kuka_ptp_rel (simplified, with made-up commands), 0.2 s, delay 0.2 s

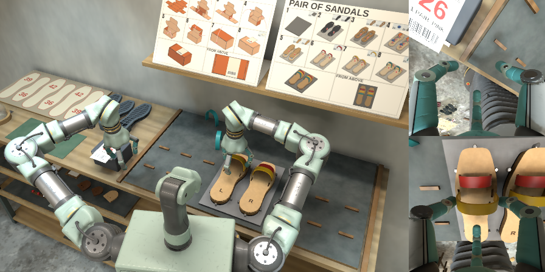R joints 105 27 -92 95 -114 115 -11, 502 -107 86, 0 0 -100, -76 -65 0, 77, tips 0 -49 147, 43 26 147, -36 20 146. L joints 122 57 -105 109 -106 110 -28, 453 298 125, 8 -7 -99, 73 -67 10, 77, tips 0 47 146, 40 -23 147, -40 -23 147. Torso joints 183. Base. Camera -485 -149 1076, 75 11 -65, 13 -99 -2

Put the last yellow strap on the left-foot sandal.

R: PTP_REL {A1 -0.63, A2 0.03, A3 -0.10, A4 0.16, A5 -0.31, A6 -0.53, A7 0.36}
R: GRIP(62.7)
L: GRIP(76.9)
